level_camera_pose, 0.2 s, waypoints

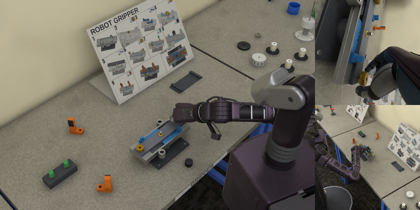R 79 968 936, -7 71 70, -100 -1 -10, 20, tips 12 17 104, 13 61 105, 6 38 57, -9 33 50, -18 33 45. Base. Camera 1046, 0 70 72, 100 0 0
R520742484493571570400499490020t500500500i500500500m500500500r500500500l500500500 B500500500

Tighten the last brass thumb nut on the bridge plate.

R520742484493571570400499490019m500499504r500500502l500500502
